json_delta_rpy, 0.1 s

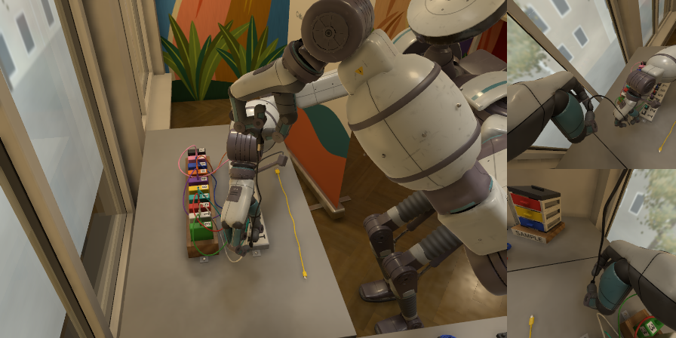R 720 305 135, -21 24 -95, 64 77 5, 9, tips 24 37 133, 26 80 135, 9 54 93. L 711 366 493, 0 0 -100, -87 50 0, 0, tips 24 -46 133, 28 -68 136, 9 -56 79. Base. Camera 811 942 880, -12 -78 -61, -99 15 0

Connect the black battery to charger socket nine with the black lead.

{"right": {"grip": 0.01, "thumb": {"thumb_x": 0.0, "thumb_y": 1.5, "thumb_z": 0.0}, "index": {"index_x": 0.5, "index_y": -1.5, "index_z": 0.0}}}
